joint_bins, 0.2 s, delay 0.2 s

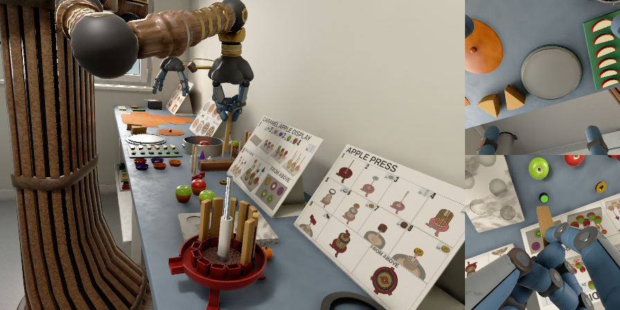R joints 68 78 -79 132 89 -96 16, 523 -253 316, 7 15 -99, 68 72 16, 0, tips 0 34 121, 18 0 181, -1 19 182, 18 0 147. L joints -49 -66 103 139 83 -116 138, 217 601 287, 0 0 -100, 71 -71 0, 195, tips 0 110 179, 110 0 179, 0 -110 179, -110 0 179. Torso joints 448. Base. Camera 495 -1229 479, 5 96 -28, 100 -2 9

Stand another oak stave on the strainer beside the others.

148 127 129 124 131 125 109 0 128 128 128 128 128 128 128 128 128 128 128 128 128 128 128 128 128 128 128 255 128 128 128 128 128 128 128 128 128 128 128 128 129 128 128 128
